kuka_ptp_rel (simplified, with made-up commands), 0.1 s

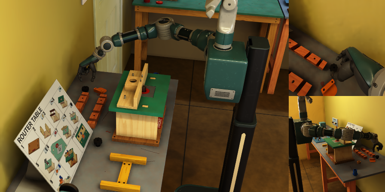R joints 85 41 -101 61 99 -37 15, 726 -212 90, -3 24 -97, 99 13 0, 28, tips 15 17 124, 15 76 125, 6 44 75, -10 40 66, -22 39 59. Torso joints 687. Base. Camera 169 1534 1172, 11 -83 -55, -99 -16 3

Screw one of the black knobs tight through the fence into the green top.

PTP_REL {A1 -1.33, A2 -0.94, A3 1.01, A4 -2.37, A5 1.04, A6 0.12, A7 -2.32}
